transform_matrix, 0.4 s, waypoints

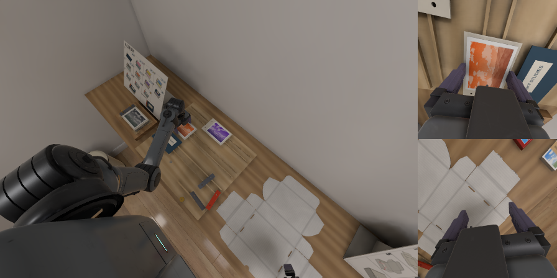R 251 -356 131, 27 -20 -94, -56 -83 2, 94. L 397 488 31, 0 0 -100, -100 -4 0, 94. Base. Head 47 66. Camera 201 43 867, 28 30 -91, 73 -68 0
right matrix: 0.781 -0.564 0.267 0.251 -0.527 -0.825 -0.202 -0.356 0.335 0.017 -0.942 0.131; gripper: 0.094
left matrix: 0.043 -0.999 0.000 0.397 -0.999 -0.043 0.000 0.488 0.000 0.000 -1.000 0.031; gripper: 0.094
base: 0.000 0.000 0.000
head: 0.819 1.152

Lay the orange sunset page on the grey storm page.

left matrix: 0.043 -0.999 -0.002 0.397 -0.999 -0.043 0.001 0.488 -0.001 0.002 -1.000 0.031; gripper: 0.082
head: 0.818 1.152
